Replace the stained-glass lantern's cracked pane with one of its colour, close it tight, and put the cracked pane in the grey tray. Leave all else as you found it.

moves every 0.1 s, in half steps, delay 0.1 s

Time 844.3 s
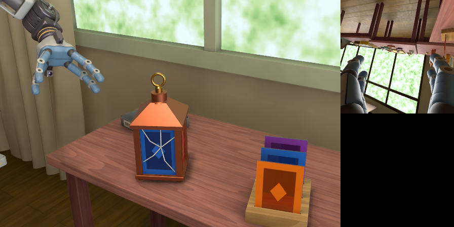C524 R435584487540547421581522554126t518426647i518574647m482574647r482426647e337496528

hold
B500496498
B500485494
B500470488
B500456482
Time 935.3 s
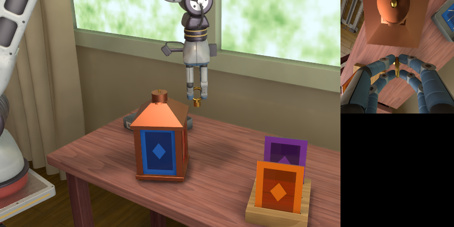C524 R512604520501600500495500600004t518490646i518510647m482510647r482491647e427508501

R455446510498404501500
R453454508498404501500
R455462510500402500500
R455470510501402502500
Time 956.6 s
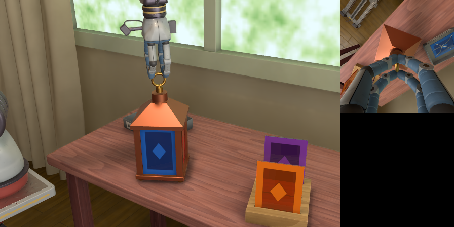C524 R487590520500600501490500600000t520496644i518505645m482505646r482494645e401498496

R498508501500622500500
R498508501500622500500
R498508501500622503500
R498508501500622503500
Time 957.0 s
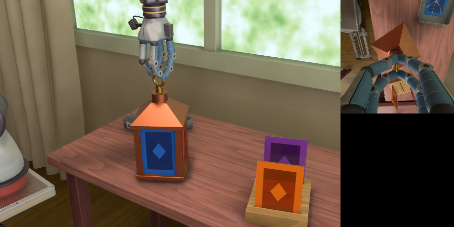C524 R488590520501600500571500571000t520496644i518505645m482505646r482494646e401498496

R498508501500622500500
R498508501500622500500
R498508501501622502500
R498508501501622502500
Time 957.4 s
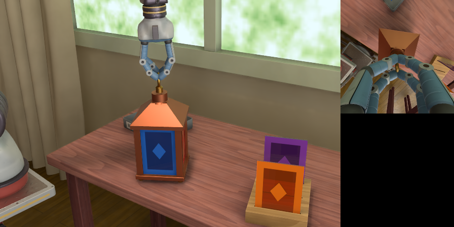C524 R488590520501600500599499490000t520496644i518505645m482505646r482494645e401498496

R498508501500622500500
R498508501500620500500
R498508501501604502500
R498508501501584502500
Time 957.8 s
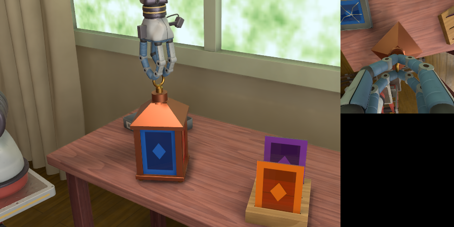C524 R488590520501600500557499418000t520496644i518505646m482505646r482494645e401498496

R498508501500564500500
R498508501500550500500
R498508501501544502500
R498508501501544502500
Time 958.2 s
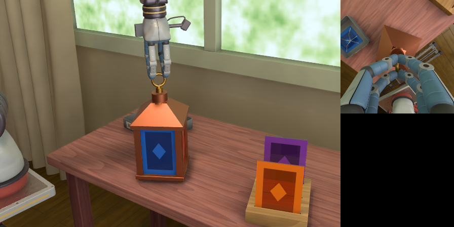C524 R487590520500600500516500401000t520496644i518505646m482505646r482494645e401498496

R498508501500544500500
R498508501500544500500
R500508503500544500500
R500508503501544502500
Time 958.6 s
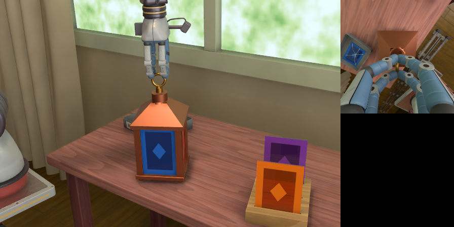C524 R487590520501600500484500401000t520496644i518505646m482505646r482494645e401498496

R498508501501544502500
R498508501500544500500
R498508501498544501500
R500508503500544503500
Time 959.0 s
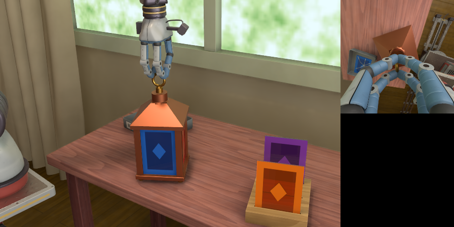C524 R487590520501600500454500411000t520496644i518505646m482505646r482494645e401498496

R500508503501544502500
R498508501500544500500
R498508501500544500500
R498508501500544500500
